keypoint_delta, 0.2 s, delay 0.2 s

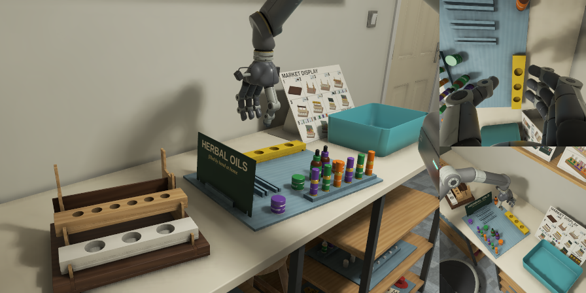R 125 298 1108, -3 100 4, -52 -5 85, 58, tips 0 -41 176, 30 39 178, 0 39 178, -30 39 178. Base. Camera 475, 0 34 94, 100 0 0

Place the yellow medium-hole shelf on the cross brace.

R554549560504501496497501502t500500500i500500500m500500500r500500500 B500500500
